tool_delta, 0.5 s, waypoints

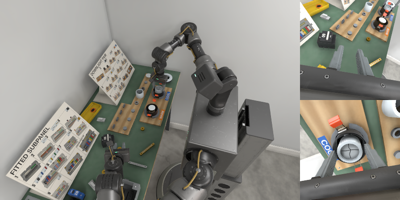R 44 959 969, 0 100 0, -90 0 43, 64. L -171 863 462, -6 54 84, 100 0 7, 30. Base. Camera 1024, -2 75 66, 100 2 0

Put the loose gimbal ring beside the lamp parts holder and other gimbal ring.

R500500500500500631500 L500500500 B500500500
